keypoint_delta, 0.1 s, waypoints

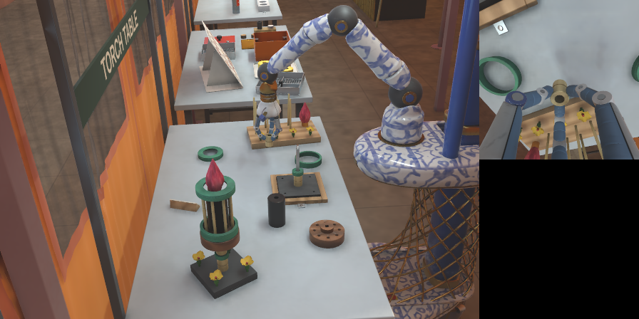R 62 888 1765, 0 100 1, -67 -1 74, 23, tips 0 -19 147, 18 11 146, -16 10 147. Base. Camera 985, -3 49 87, 100 6 0

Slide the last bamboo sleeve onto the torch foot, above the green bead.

R505495490490500511510500489t500508496i492495496m509491495 B500500500
